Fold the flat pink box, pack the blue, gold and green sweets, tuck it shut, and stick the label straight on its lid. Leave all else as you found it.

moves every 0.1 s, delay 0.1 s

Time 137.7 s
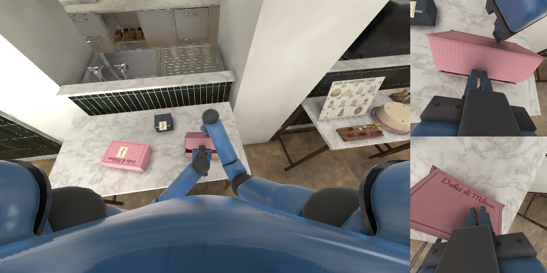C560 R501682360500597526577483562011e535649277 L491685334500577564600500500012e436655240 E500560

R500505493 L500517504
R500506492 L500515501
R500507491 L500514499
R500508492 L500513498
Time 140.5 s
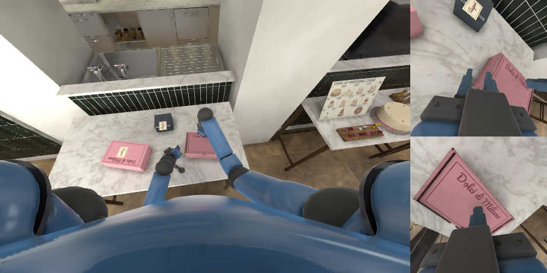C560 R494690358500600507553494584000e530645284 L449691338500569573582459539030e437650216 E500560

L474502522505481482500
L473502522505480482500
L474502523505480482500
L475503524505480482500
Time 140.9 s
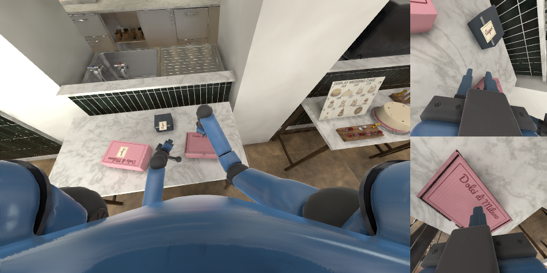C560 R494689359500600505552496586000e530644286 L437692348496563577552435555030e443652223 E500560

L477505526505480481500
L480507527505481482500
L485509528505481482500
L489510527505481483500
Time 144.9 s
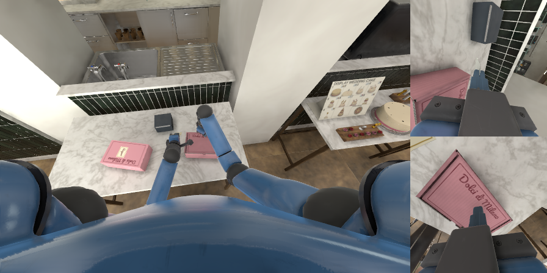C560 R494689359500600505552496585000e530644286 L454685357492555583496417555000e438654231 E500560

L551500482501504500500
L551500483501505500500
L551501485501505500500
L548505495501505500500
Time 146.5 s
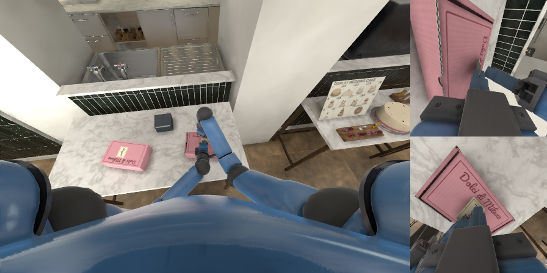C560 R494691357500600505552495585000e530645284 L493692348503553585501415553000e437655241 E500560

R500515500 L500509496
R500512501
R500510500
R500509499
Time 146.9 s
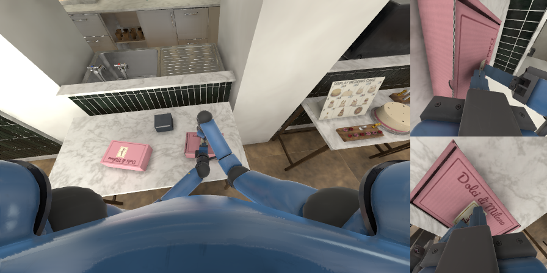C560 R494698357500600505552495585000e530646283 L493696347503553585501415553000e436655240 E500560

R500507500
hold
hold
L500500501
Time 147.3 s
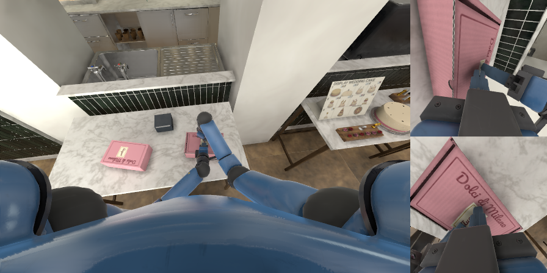C560 R494700358500600505552495585000e530646284 L493696347502553585502415553000e436655241 E500560

R500505500
hold
hold
L500500501500500500513
hold
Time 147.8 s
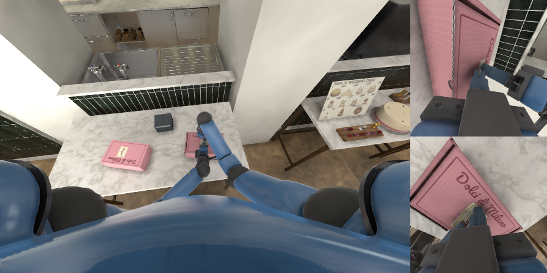C560 R494700358500600505552495585000e530645284 L493696347502553585502415553000e436655241 E500560

hold
hold
hold
hold
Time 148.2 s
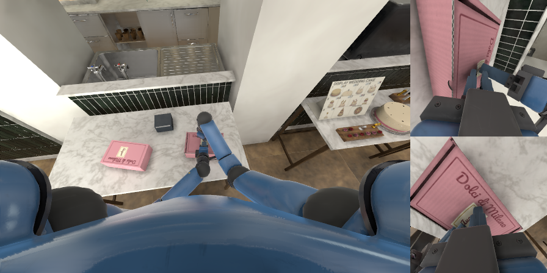C560 R494700358500600505552495585000e530645284 L493696347502553585502415553013e436655241 E500560

hold
L499498496
L499494490
L499490484
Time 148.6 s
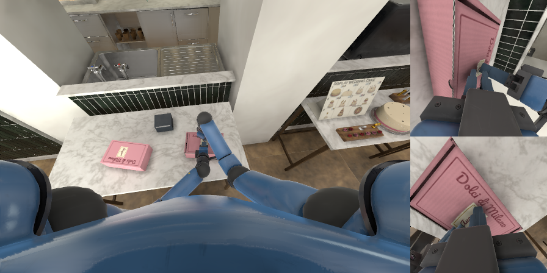C560 R494700358500600505552495585000e530645284 L493695346502553585502415553013e436655241 E500560

L498486479
R500501499 L484486481
R500495497 L466488487500500500540
R499494490 L456490492500500500540
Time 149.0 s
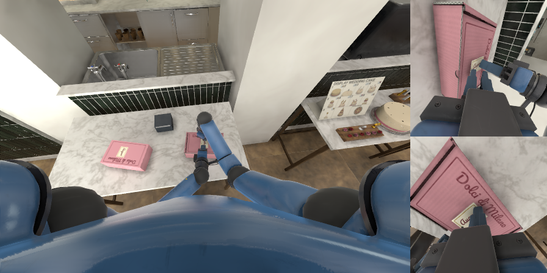C560 R494699357500600505552495585000e530646284 L490690338502553585502415553013e429654235 E500560

R499496483 L455491494500500500540
R500503485 L455492495501499500540
R500509492 L456492495501499500531
R500509498 L456492495
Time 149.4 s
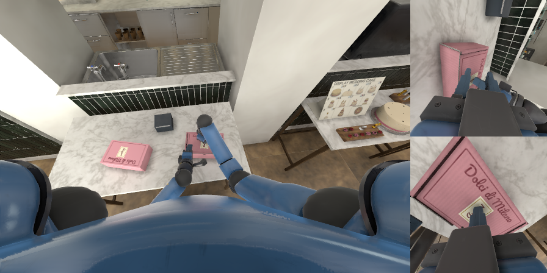C560 R494699352500600505552495585000e532648279 L471686335502553585501415553043e423650220 E500560

R500504500 L456493496500500500500
R500500499 L456494497
R500495496 L458493497
R500493491 L471494498
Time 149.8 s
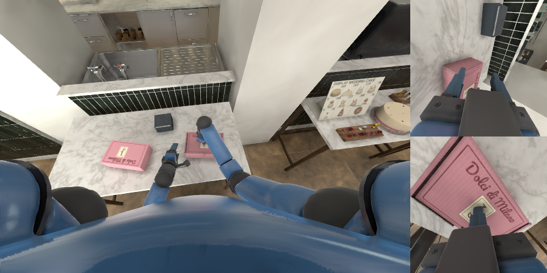C560 R494700351500600505552495585000e532648279 L451683332503553585501415553060e433645205 E500560

R500496484 L488497498
R500503485 L498499499
R500509492
R499509498
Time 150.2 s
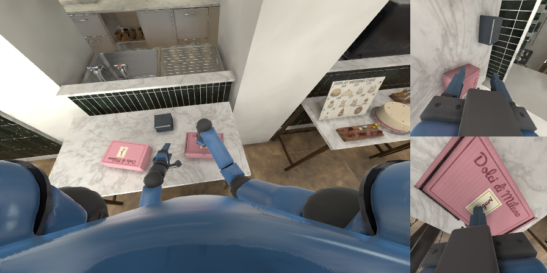C560 R494699346500600505552495585000e533650274 L443681331502553585501415553060e441644202 E500560

hold
R500504500
hold
hold
R507483498502504501540
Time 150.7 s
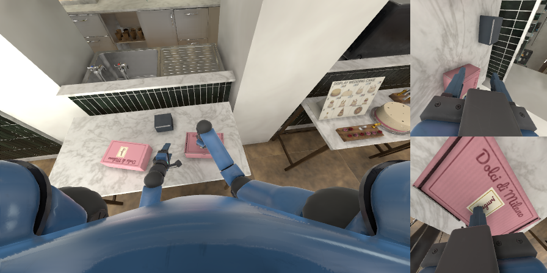C560 R494700345500600505552495585000e534650274 L443681331502553585501415553060e441644202 E500560

R517464496505507501540
R531466492506509501540
R544478488505509501540
R551487486505509501540
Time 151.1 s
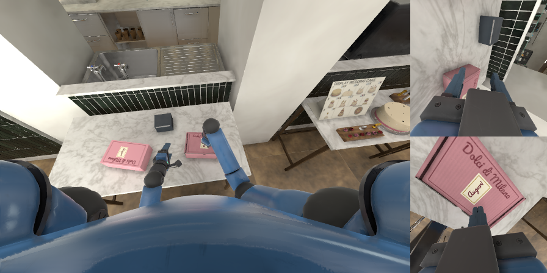C560 R504688342500599512561491578007e538652268 L443681331502553585501415553060e442644202 E500560

R553491485505509501540
R553493485505509501531
R552493486505509501500
R552493486506509500500
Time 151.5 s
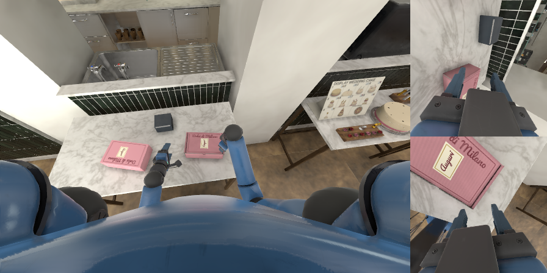C560 R527684336499598520572487568060e547655255 L443681331502553585501415553060e441644202 E500560

R549494487505509500500
R530496491503506500500
R510499497
R501500501
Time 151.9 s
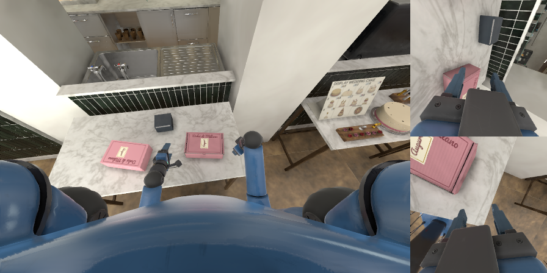C560 R543682332500597526578484560060e550655243 L443681331502553585501415553060e441644202 E500560

hold
hold
hold
hold
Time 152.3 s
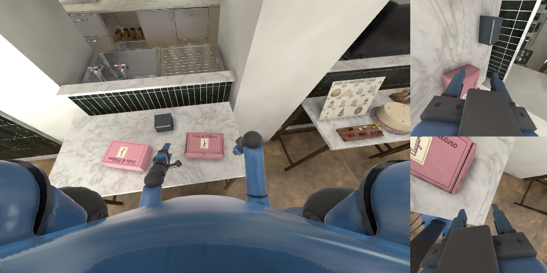C560 R543682332501597526578483560060e550655243 L443681331502553585501415553060e442644202 E500560

hold
hold
hold
hold
hold
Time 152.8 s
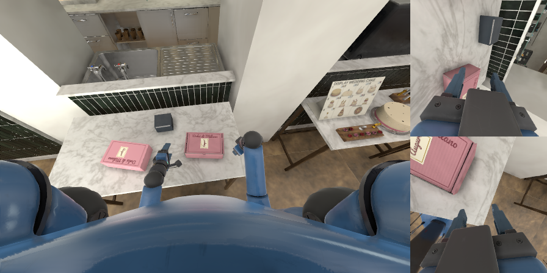C560 R543682332501597526578483560060e550655243 L443681331502553585501415553060e441644202 E500560

hold
hold
hold
hold
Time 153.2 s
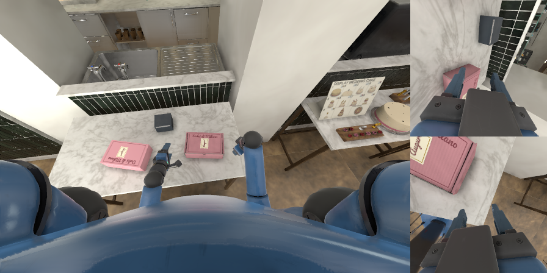C560 R543682332501597526578483560060e550655243 L443681331502553585501415553060e441644202 E500560

hold
hold
hold
hold
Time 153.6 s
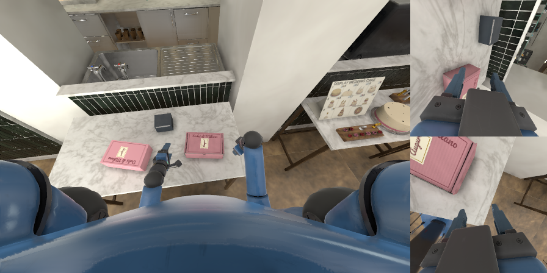C560 R543682332501597526578483560060e550655243 L443681331502553585501415553060e441644202 E500560

done
